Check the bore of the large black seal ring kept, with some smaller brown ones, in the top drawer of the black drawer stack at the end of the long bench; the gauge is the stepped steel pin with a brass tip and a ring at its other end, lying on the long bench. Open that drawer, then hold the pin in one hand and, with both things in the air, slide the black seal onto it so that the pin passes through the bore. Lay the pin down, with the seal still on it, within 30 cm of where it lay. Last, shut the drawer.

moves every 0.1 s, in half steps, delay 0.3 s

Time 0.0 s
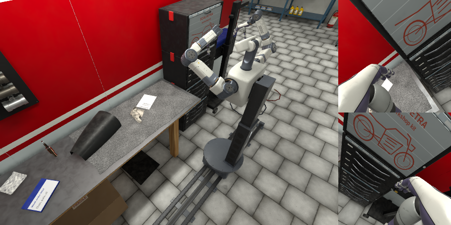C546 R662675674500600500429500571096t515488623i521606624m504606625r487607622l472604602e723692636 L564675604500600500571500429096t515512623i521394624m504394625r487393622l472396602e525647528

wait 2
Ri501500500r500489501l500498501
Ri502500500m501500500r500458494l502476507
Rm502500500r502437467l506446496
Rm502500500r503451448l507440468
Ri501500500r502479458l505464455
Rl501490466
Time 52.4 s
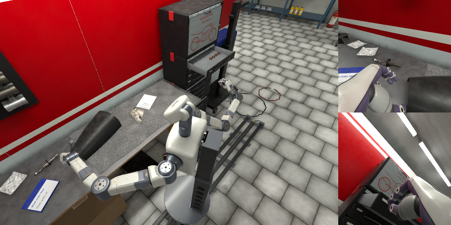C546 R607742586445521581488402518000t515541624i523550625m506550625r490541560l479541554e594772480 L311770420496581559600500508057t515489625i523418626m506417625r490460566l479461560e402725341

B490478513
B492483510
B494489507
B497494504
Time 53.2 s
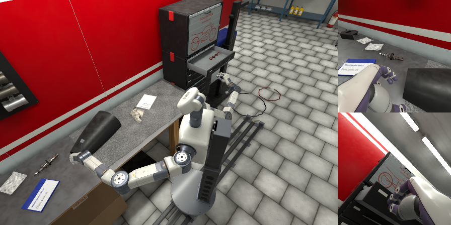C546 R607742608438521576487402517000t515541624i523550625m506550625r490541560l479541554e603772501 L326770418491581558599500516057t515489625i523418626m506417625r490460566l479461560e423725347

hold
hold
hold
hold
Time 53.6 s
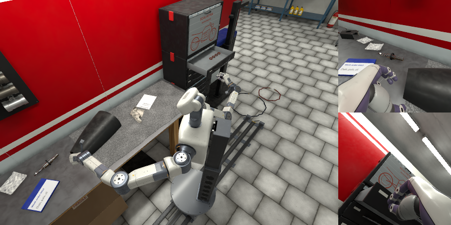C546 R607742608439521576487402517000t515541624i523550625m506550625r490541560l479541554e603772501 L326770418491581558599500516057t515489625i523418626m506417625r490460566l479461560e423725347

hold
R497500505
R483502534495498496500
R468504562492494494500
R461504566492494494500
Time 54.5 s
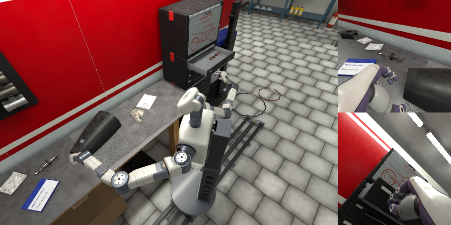C546 R601743617437526573483403520000t515541624i523550625m506550625r490541560l479541554e603768508 L326770418491581558599500516057t515489625i523418626m506417625r490460566l479461560e423725347

R432502567m500499499
R420502581e461498561
R418502582
R418502582
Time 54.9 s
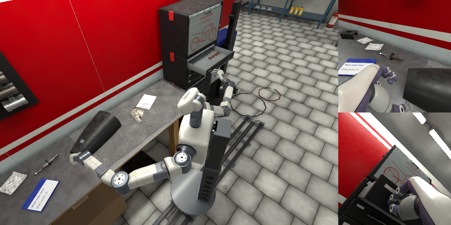C546 R594742624437526573483404520000t515540624i523548625m506549625r490541560l479541554e601768514 L326770418491581558599500516057t515489625i523418626m506417625r490460566l479461560e423725347

R419500581t501503499
R419500581
R419500581
R419502579i501500500
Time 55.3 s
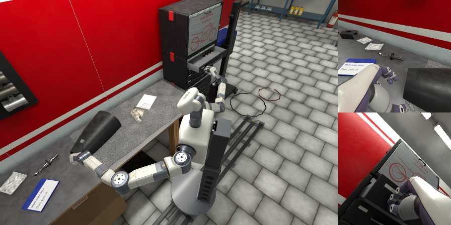C546 R579743640437527573483404520000t515541624i523549625m506550625r490541560l479541554e593766526 L326770418491581558599500516057t515489625i523418626m506417625r490460566l479461560e423725347

R424502574
R444500555
R465500534
R479500521i499500500
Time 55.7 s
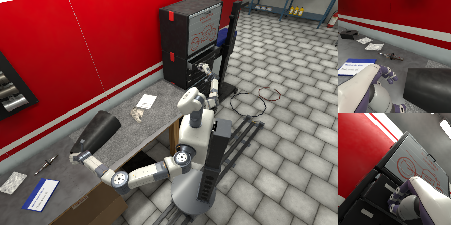C546 R563743655437526573483404520000t515540624i523548625m506549625r490541560l479541554e583761539 L326770418491581558599500516057t515489625i523418626m506417625r490460566l479461560e423725347

R483500516
R489500514
R494502508
hold
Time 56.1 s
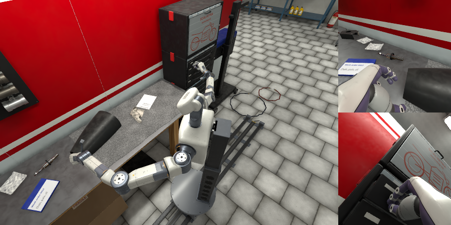C546 R555743663437527573483404520000t515541624i524549625m506549625r490541560l479541554e576756547 L326770418491581558599500516057t515489625i523418626m506417625r490460566l479461560e423725347

hold
hold
Rt500504499i500498499
hold
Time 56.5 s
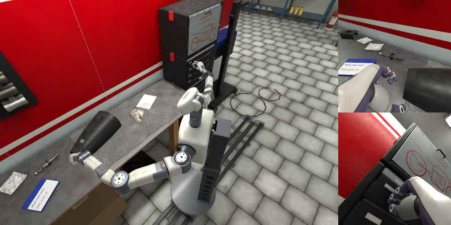C546 R553743665437527573483404520000t515541624i523550625m506549625r490541560l479541554e574754548 L326770418491581558599500516057t515489625i523418626m506417625r490460566l479461560e423725347

hold
hold
R519500480t500503499r500500501l500500501
R540500459t500497500i500504501m500504500r500500502
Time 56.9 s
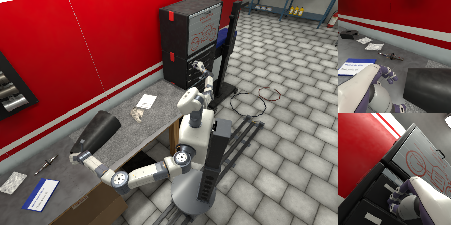C546 R553743665437527573483404520000t515541624i524550625m506550625r490541560l479541554e574754548 L326770418491581558599500516057t515489625i523418626m506417625r490460566l479461560e423725347

R561502438t500487501i500514502m500514501r500500503l500500502e550546442
R573500427t500481501i501517501m500516500r500501503e554544435
R581500419t500484500i500516500m500517500r500500502l500500502e556538430
R575500423i499511499r500500502e552528434
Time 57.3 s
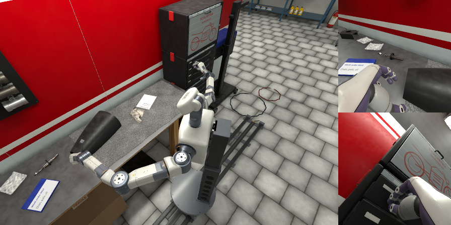C546 R557743661437527573482404521000t515541624i524551625m506551625r490541561l478541555e578757544 L325770418491581558599500516057t515489625i523418626m506417625r490460566l479461560e423725347

R549498450l500500502e531516459
R519500480
Rr500499501l500499501
hold
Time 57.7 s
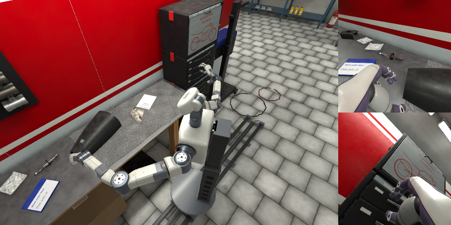C546 R572743646437527573483404521033t515523624i524570626m506570625r490541564l478540557e589765531 L326770418491581558599500516057t515489625i523418626m506417625r490460566l479461560e423725347

Rr500499501l501499500
Rl501499501
hold
hold
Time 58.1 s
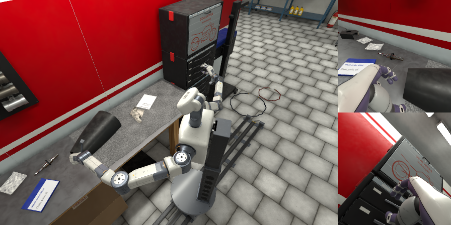C546 R575743644437527573483404520036t515521624i523573626m506572625r490541565l478540559e590766529 L326770418491581558599500516057t515489625i523418626m506417625r490460566l479461560e423726347

hold
hold
hold
hold
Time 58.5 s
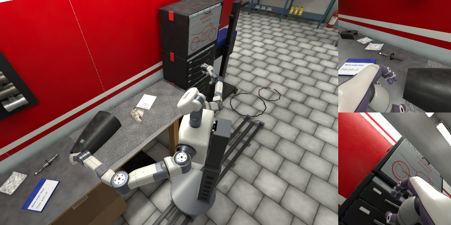C546 R575743644437527573483404520036t515521624i523573626m506572625r490540566l479539560e590766529 L326770418491581558599500516057t515489625i523418626m506417625r490460566l479461560e423725347

hold
hold
hold
hold
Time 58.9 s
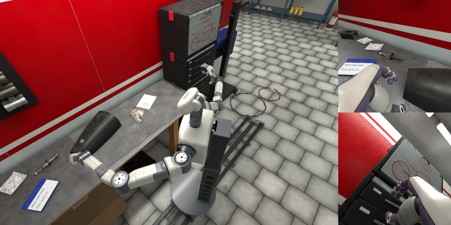C546 R575743644437527573483404520036t515521624i523573626m506572625r490540566l479539560e590766529 L326770418491581558599500516057t515489625i523418626m506417625r490460566l479461560e423725347

hold
hold
hold
hold
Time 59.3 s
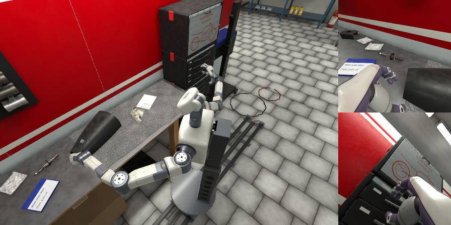C546 R575743644437527573483404520036t515521624i523573626m506572625r490540566l479539560e590766529 L326770418491581558599500516057t515489625i523418626m506417625r490460566l479461560e423725347

done
